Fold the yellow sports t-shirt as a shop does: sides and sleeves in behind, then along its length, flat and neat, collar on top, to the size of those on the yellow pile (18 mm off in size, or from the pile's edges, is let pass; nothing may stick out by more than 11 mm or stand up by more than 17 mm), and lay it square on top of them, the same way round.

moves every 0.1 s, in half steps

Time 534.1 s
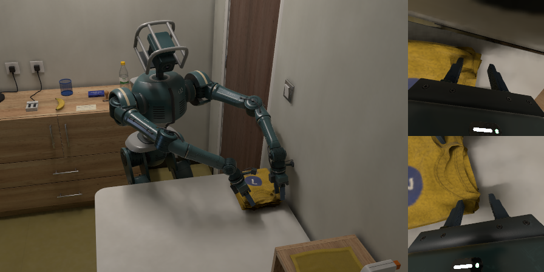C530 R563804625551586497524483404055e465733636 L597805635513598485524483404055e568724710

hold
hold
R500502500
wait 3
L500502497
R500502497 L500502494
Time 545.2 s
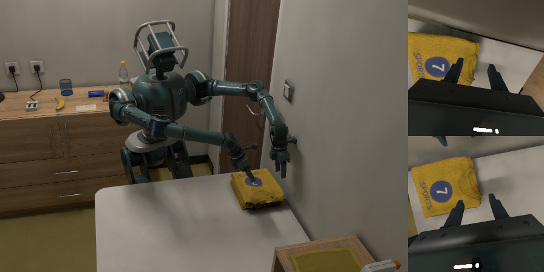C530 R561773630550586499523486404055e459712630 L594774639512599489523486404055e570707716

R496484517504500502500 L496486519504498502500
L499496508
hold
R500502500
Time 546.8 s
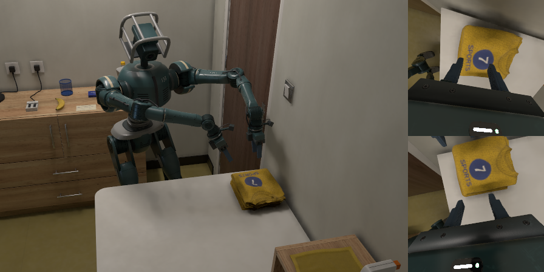C530 R536771666550587500524487404055e436711663 L570773676512599490524487404055e548706752

B481500501
hold
hold
hold
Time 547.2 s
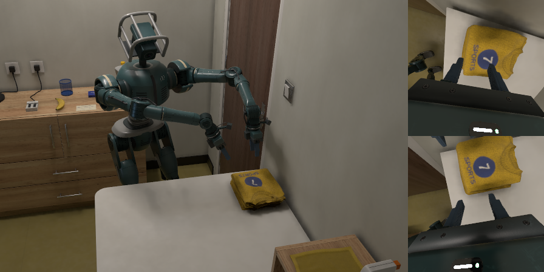C530 R535771669550587501524487404055e434711667 L569773678512599490524488404055e546706756

hold
hold
hold
hold
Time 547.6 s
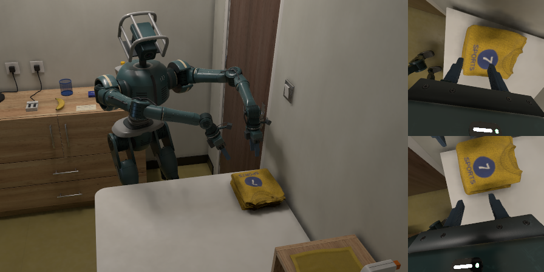C530 R535771668550587501524487404055e434711667 L569773678511599490524488404055e546706756

hold
hold
hold
hold
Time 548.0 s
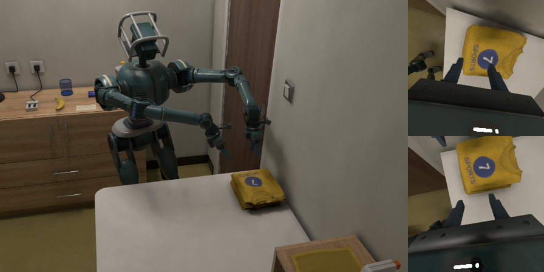C530 R535771669550587501524487404055e434711667 L569773678512599490524488404055e546706756

hold
hold
hold
hold
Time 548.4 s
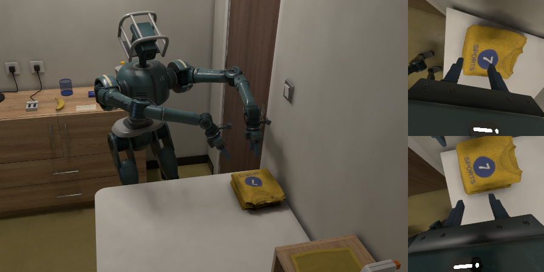C530 R535771669550587501524487404055e434711667 L569773678512599490524488404055e546706756

done
